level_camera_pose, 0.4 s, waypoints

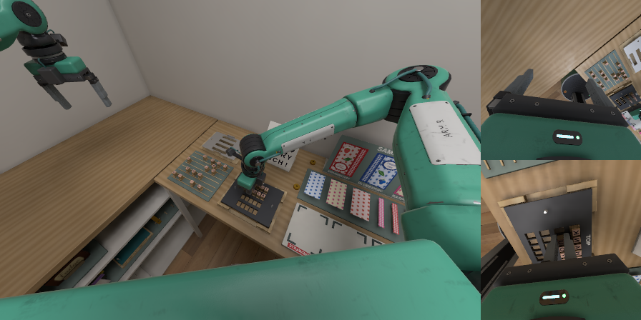R 38 526 305, 0 100 0, 50 0 87, 13. L -478 265 458, 0 100 0, 99 0 12, 110. Camera 563, 0 76 65, 100 0 0
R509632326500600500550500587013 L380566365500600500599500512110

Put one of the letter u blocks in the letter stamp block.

R509632326500600500549500587028 L381566364500600500599500512110
